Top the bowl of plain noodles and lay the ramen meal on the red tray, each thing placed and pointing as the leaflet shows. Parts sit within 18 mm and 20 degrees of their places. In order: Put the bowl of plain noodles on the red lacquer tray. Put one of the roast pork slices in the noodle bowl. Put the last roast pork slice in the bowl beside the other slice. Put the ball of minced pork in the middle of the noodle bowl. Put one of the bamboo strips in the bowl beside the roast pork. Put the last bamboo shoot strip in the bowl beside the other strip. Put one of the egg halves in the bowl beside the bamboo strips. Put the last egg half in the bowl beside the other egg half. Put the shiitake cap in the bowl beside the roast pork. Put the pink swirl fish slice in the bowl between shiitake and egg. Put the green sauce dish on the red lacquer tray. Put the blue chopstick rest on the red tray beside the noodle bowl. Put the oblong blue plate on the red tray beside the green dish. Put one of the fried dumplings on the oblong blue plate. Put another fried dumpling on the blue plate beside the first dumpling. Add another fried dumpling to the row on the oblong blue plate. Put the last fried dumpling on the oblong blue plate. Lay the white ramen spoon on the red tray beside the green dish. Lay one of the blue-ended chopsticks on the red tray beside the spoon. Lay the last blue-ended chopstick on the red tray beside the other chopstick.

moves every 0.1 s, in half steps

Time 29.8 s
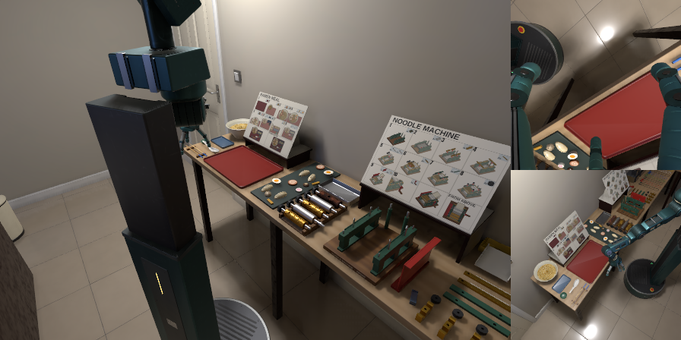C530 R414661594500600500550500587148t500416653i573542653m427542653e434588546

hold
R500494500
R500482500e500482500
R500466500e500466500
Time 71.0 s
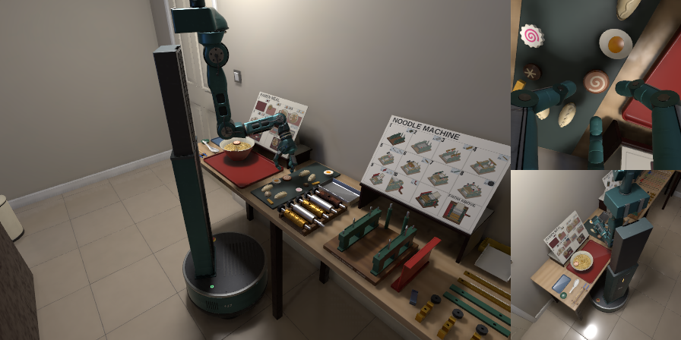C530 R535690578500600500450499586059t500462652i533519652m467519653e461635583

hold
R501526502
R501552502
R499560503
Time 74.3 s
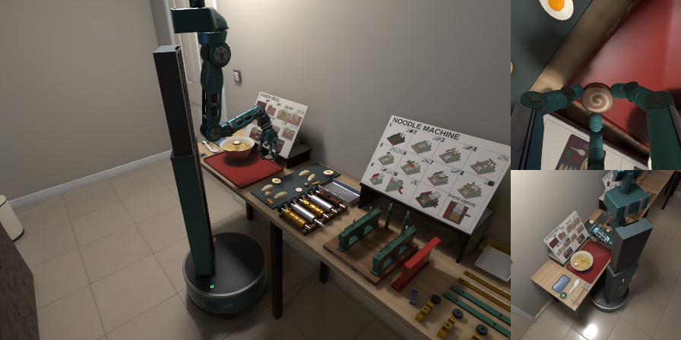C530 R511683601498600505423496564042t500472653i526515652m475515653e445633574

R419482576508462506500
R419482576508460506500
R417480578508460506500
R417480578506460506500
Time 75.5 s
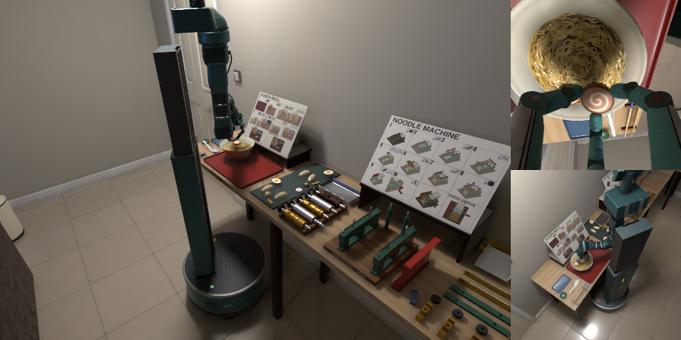C530 R459676649483598508402483492041t500472653i526515652m475515653e458635579

R463562534502486506500
R484558514
R495540504503498501500t500503499i498499499m503498499
R500520500t500501500i499500500m501499500
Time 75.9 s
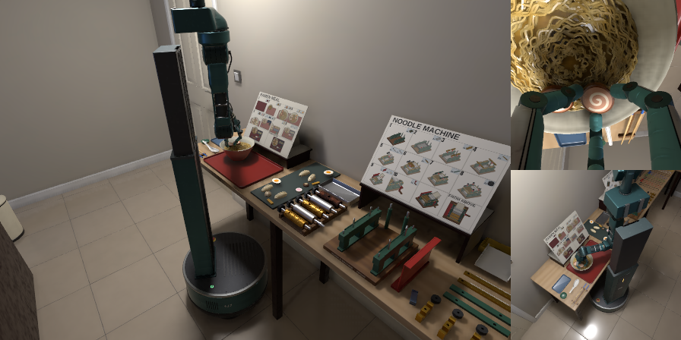C530 R456686652481598507403482487041t500472653i526515652m475515653e458635581

Rt500499500i501500500m499500500
Rt500498500i501501500m499501500
Rt500498500i502501500m498501500
R502502499t500497500i502501500m498501500
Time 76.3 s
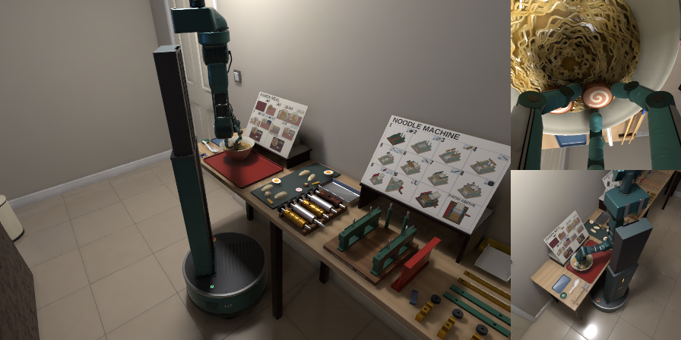C530 R456687652481598508403482487046t500470653i528516652m473516653e458635581

Rt500496500i502501500m498501500
hold
R500500500t500497500
Rt500497500
Ri499500500
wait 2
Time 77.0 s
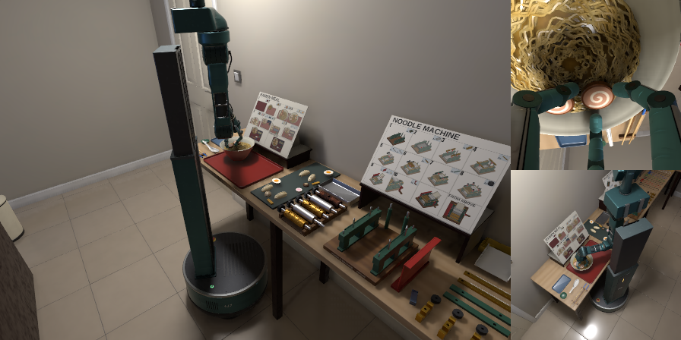C530 R456687652481598508403482487050t500466652i529517652m472516653e458635580

R511478490
R528458477
R550458455t500501500
R568470435
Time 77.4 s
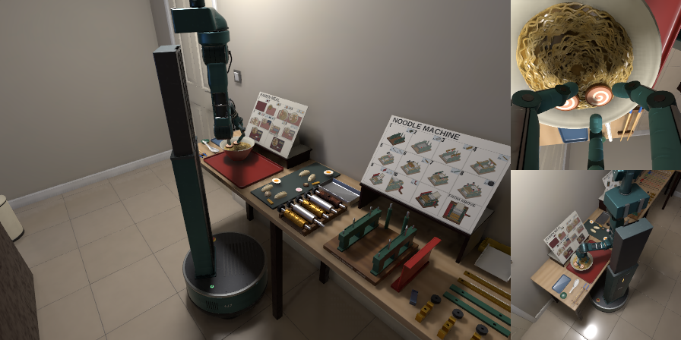C530 R462680647480598508403482487050t500465653i528516652m471516653e458634576

R578478421500502500500
R577482419499510498500t500502500i499500500m501500500
R577486419498528494500t500503499i496498499m505497498
R576488420495548491500t500502500i499499500m502499500
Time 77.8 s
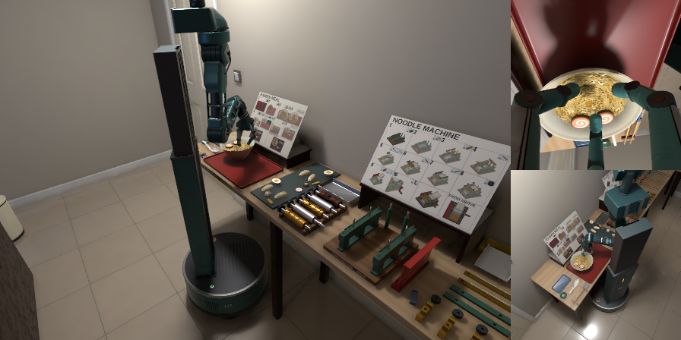C530 R479676630482598509402482497047t500468652i528516652m473516652e452632564

R572490417492564490500t500502499i497498499m504498499
R569494414490576491500t500503499i497498499m503498499
R565498409488582491500t500500501i500500501m499501500
R562502406487584492500t500499501
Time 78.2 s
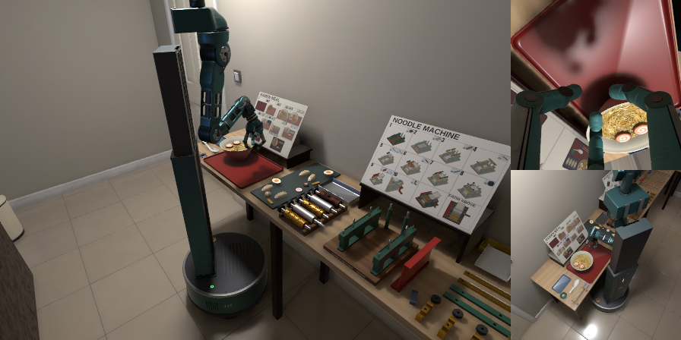C530 R494674612493599510413489548041t500470652i525514651m476514651e444631563

R554506402485582493500i502501501
R549508400485578495500
R542514398486568496500
R537518395489556498500
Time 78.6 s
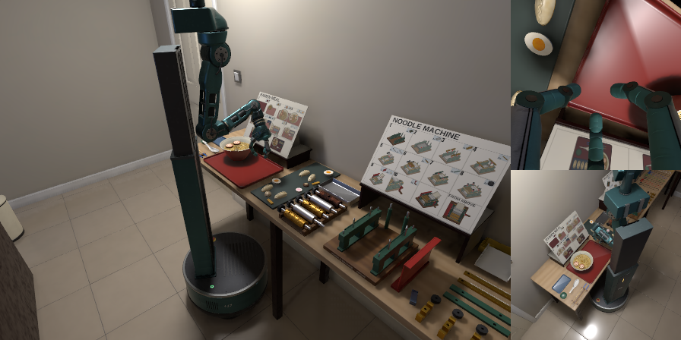C530 R503676593499600504447496585045t500469653i526515653m474515652e440632572

R529522392493534498500
R522526390496514499500
R514530391
R510532392
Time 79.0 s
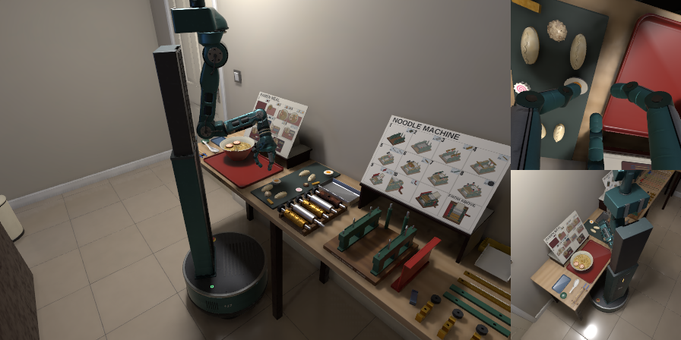C530 R509682567499600502466498594045t500469653i527515653m473515652e438632582

R507532395
R506530402
R503526420
R503518442
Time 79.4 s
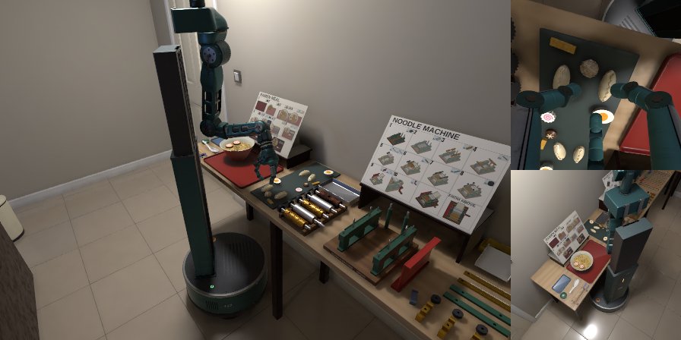C530 R509687549500600501466498594045t500469653i527515653m473515652e443633589

R503510467
hold
hold
hold
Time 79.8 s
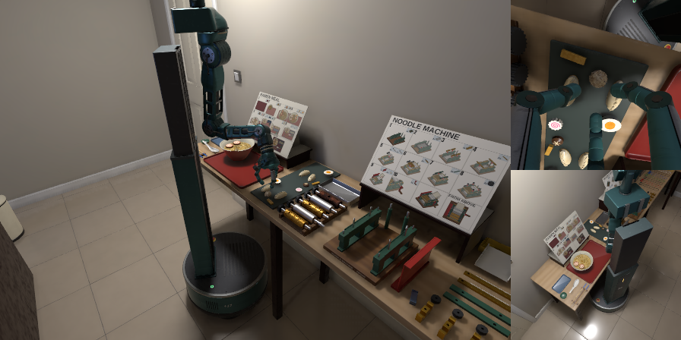C530 R510689543500600501465499594045t500469653i527515653m473515652e445633589

R500500500
R500504500
R494526500
R489548500
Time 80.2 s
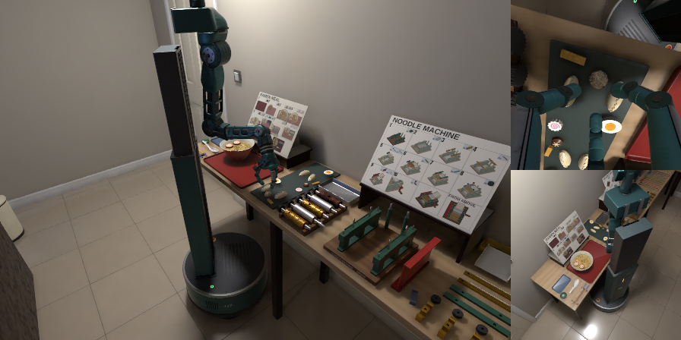C530 R509691543500600500465500594045t500469653i527515653m473515652e444633589

R489558500
R494554500
R498542501
R502528499
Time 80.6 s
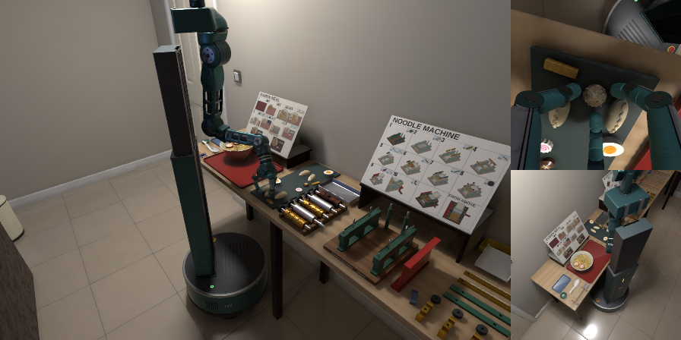C530 R508702543500600501465499594045t500469653i527515653m473515652e444633589

hold
R500504500
hold
Rt500503500i498499500m502499500
Rt500505500i496498500m504498500
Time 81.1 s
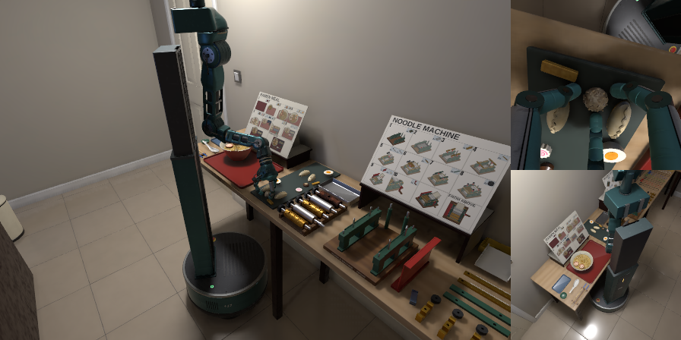C530 R508704543500600500465500594044t500469653i526515652m474515652e445633589

Rt500505500
R500500500t500505500i496498500m504498500
Rt500505500i496498500m504498500
Rt500505500i496498500
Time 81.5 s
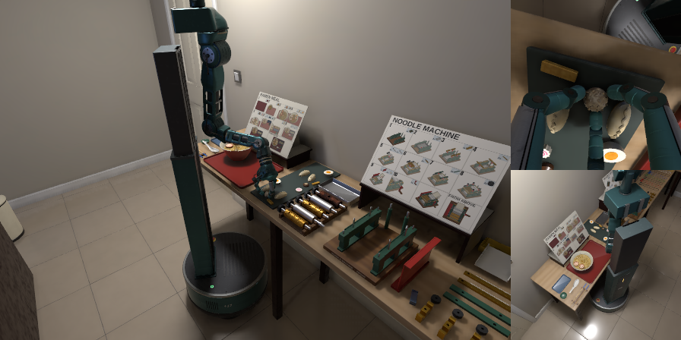C530 R508704543500600500465500594033t500476653i522513652m478513652e444633589

Rt500505500i496498500m504498500
Rt500501500i496498500m504498500
Rt500503498i496498498m503498498
Rm504498498
Rt500504498
Rt500503499
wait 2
